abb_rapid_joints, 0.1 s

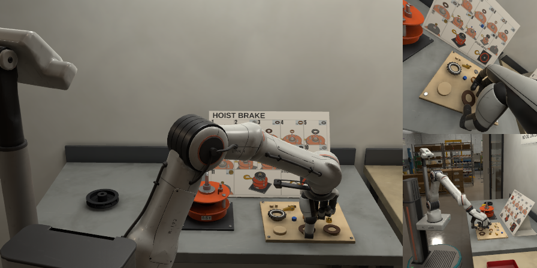R joints 41 20 98 28 48 -84, 600 -320 842, 0 0 -100, 100 8 0, 29, tips 23 32 156, 23 101 157, 9 62 105, -14 57 94, -30 55 85. Torso joints 357. Base. Camera -734 -375 1648, 90 26 -36, 27 -96 0
MoveAbsJ [40.7,20.2,98.5,28.3,47.6,-84.5], vmax, fine, tool0;
g_MoveTo 28.7;
Set_thumb [23.0,31.5,155.6];
Set_index [23.4,101.1,157.2];
Set_middle [9.1,62.0,105.5];
Set_ring [-14.0,57.4,93.7];
Set_little [-30.3,55.3,84.7];
Set_torso [357.3];
Set_base [0.0,0.0,0.0];

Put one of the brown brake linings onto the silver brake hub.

MoveAbsJ [40.8,20.2,98.8,29.0,47.1,-85.0], vmax, fine, tool0;
g_MoveTo 28.9;
Set_thumb [23.0,31.6,155.6];
Set_index [23.5,101.6,157.3];
Set_middle [9.1,62.0,105.6];
Set_ring [-14.0,57.4,93.8];
Set_little [-29.5,55.5,84.7];
Set_base [-0.1,0.1,0.0];
